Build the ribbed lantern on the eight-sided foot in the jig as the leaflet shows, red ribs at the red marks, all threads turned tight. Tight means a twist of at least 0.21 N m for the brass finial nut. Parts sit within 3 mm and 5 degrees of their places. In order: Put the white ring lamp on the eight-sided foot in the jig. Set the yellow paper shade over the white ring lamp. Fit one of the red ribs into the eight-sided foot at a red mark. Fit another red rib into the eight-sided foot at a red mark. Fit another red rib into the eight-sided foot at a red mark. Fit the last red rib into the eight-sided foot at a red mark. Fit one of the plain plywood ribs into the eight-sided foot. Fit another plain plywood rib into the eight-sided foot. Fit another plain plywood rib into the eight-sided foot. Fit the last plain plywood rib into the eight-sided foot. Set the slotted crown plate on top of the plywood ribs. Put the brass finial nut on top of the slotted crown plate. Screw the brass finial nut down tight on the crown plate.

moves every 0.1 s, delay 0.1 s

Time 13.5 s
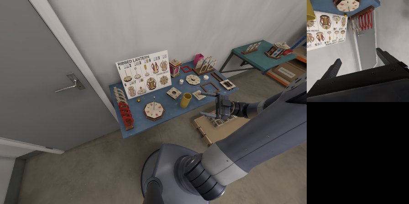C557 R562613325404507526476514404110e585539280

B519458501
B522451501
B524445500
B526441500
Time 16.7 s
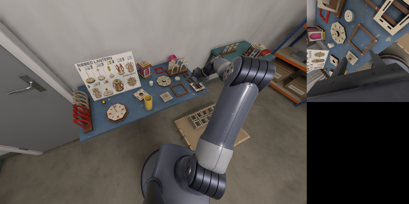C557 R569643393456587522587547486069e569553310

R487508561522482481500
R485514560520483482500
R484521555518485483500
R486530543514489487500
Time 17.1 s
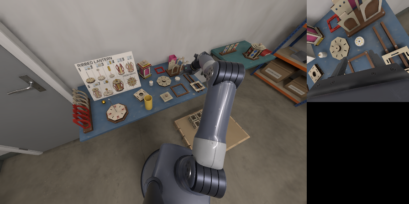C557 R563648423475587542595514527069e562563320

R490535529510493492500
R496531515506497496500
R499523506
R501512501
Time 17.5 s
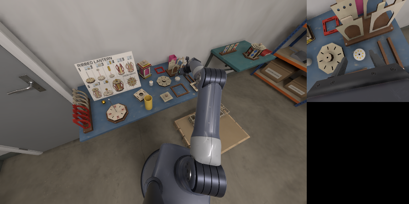C557 R559662434480584550593500537069e559576328

hold
hold
R501499498
hold
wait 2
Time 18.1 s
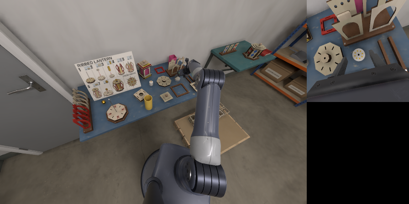C557 R559664435480584551593500536069e559579329

hold
hold
hold
hold
R500498498
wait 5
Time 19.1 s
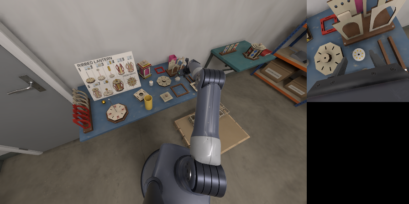C557 R559664434480584551593500536069e559578329

R501499499
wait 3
R499507502
R498517504
R498524503
R499524500
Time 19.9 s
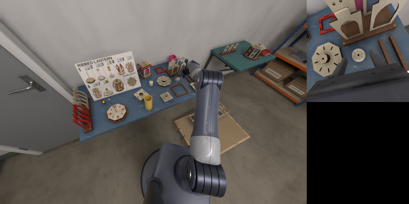C557 R558667436480584550593500536069e559581330

R500518499
R501511499
R501505499
hold
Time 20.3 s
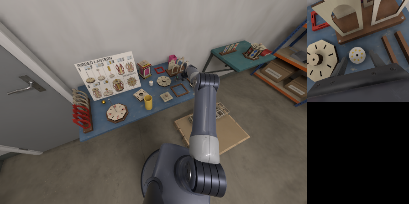C557 R558675436480584551593500536069e559587332

hold
hold
R500498499500500500460
R500498499500500500460
R500499499500500500460
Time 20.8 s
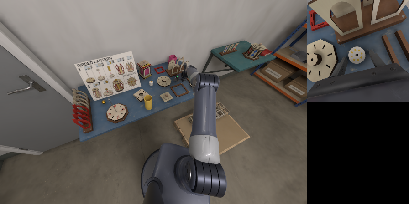C557 R558676436480584551593500536064e559587332

R501499499500500500460
R501499499500500500460
R501499499500500500490
R500493499501500500490
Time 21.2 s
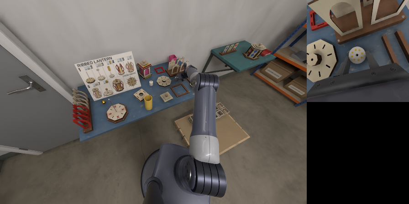C557 R558676436480584550593500536048e559587332

R500483499501500500490
R497469497500500500500
R491456493499499500500
R479454484499497500500
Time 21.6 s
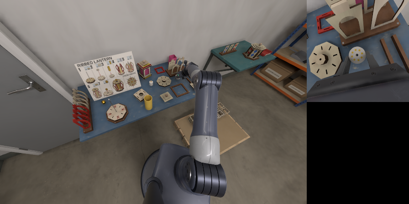C557 R557667435480584551593500536048e558582331

R463464472500496500500
R451476464500495500500
R448482462499494500500
R447484461499493500500
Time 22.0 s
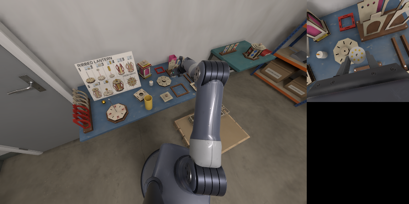C557 R540653423477584549591500542048e551564322

R448484461499493500500
R449484461499494500500
R448483461499494500500
R447483460500494500500
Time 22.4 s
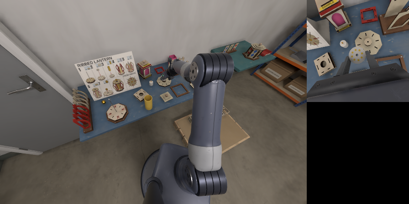C557 R518647407473585546586500550048e541551312

R448484461500494500500
R448484461500494500500
R449483462500494500500
R448483461499493501500
